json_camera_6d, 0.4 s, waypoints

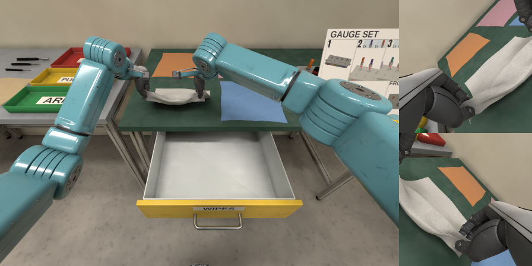R 3 -138 615, -1 64 77, -7 -77 63, 1, tips 17 42 123, 22 58 125, 5 58 125. L -196 -138 615, 0 63 77, -7 77 -63, 0, tips 16 -44 122, 19 -57 125, 5 -52 123. Base. Head 0 49. Camera 1310, 0 -66 -75
{"right": {"position": [0.003, -0.138, 0.615], "rotation": [-0.997, 0.053, -0.052, -0.074, -0.769, 0.635], "gripper": 0.001, "thumb": [0.017, 0.042, 0.123], "index": [0.022, 0.058, 0.125], "middle": [0.005, 0.058, 0.125]}, "left": {"position": [-0.196, -0.138, 0.615], "rotation": [0.998, 0.053, -0.043, -0.068, 0.771, -0.633], "gripper": 0.000, "thumb": [0.016, -0.044, 0.122], "index": [0.019, -0.057, 0.125], "middle": [0.005, -0.052, 0.123]}, "base": [0.000, 0.000, 0.000], "head": [0.001, 0.851]}

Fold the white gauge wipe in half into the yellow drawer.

{"right": {"position": [0.006, -0.150, 0.594], "rotation": [-0.997, 0.054, -0.050, -0.073, -0.775, 0.628], "gripper": 0.000, "thumb": [0.019, 0.064, 0.112], "index": [0.020, 0.041, 0.117], "middle": [0.005, 0.050, 0.121]}, "left": {"position": [-0.193, -0.150, 0.594], "rotation": [0.998, 0.052, -0.043, -0.067, 0.770, -0.634], "gripper": 0.000, "thumb": [0.019, -0.065, 0.112], "index": [0.020, -0.039, 0.118], "middle": [0.005, -0.047, 0.121]}, "base": [0.000, 0.000, 0.000], "head": [0.001, 0.851]}
